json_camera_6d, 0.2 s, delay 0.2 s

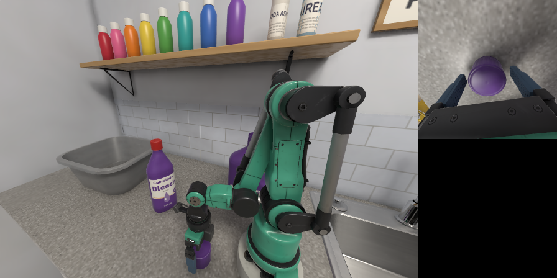R -23 287 363, 1 94 34, 37 -32 87, 76. Camera 427, 0 -94 -35
{"arm": {"position": [-0.023, 0.287, 0.363], "rotation": [-0.929, -0.116, 0.351, 0.370, -0.322, 0.872], "gripper": 0.076}}

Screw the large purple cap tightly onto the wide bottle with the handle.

{"arm": {"position": [-0.023, 0.287, 0.363], "rotation": [-0.929, -0.117, 0.351, 0.369, -0.325, 0.871], "gripper": 0.036}}
